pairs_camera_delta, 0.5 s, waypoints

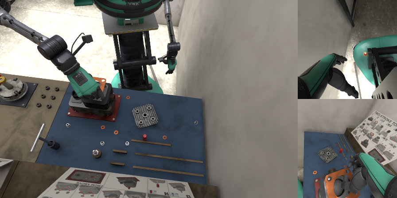R -195 -23 636, 10 36 93, 62 71 -34, 14, tips 18 26 107, 17 66 108, 6 45 64, -10 43 56, -22 42 51. L 104 -236 1152, -44 -10 89, -53 -77 -35, 96, tips 15 12 123, 21 -106 124, 4 -106 125, -13 -107 122, -28 -104 102. Base. Camera 1522, 6 -48 -87

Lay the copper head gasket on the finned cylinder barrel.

R: position x=-1 y=+6 z=+11 rotation rx=-0.4 ry=+0.2 rz=+0.4 grip=-14 thumb thumb_x=-1 thumb_y=+4 thumb_z=-3 index index_x=+1 index_y=-6 index_z=-3 middle middle_x=+0 middle_y=+0 middle_z=-1 ring ring_x=+0 ring_y=+0 ring_z=+0 little little_x=+1 little_y=-2 little_z=+1 | L: position x=+1 y=+0 z=+0 | base forward=+0 left=+0 turn_left=+0.0
